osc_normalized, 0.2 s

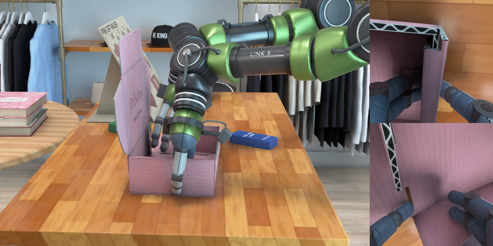R 478 -91 33, 27 38 -88, 7 91 41, 43, tips 0 -31 146, 12 29 147, -12 29 147. L 429 132 20, 13 -4 -99, 6 100 -3, 3, tips 0 9 144, 12 -11 145, -12 -11 144. Base. Camera 370 1125 422, 4 -96 -27, -100 -5 0

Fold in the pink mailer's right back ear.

[-0.104, -0.080, 0.003, 0.000, 0.000, 0.000, 0.33, 0.000, 0.000, 0.000, 0.000, 0.000, 0.000, 0.000, 0.000, 0.000, 0.000, -0.002, 0.001, 0.048, 0.002, 0.006, 1.00, 0.000, 0.000, 0.000, 0.000, 0.000, 0.000, 0.000, -0.009, 0.002, 0.000, 0.000, 0.000]
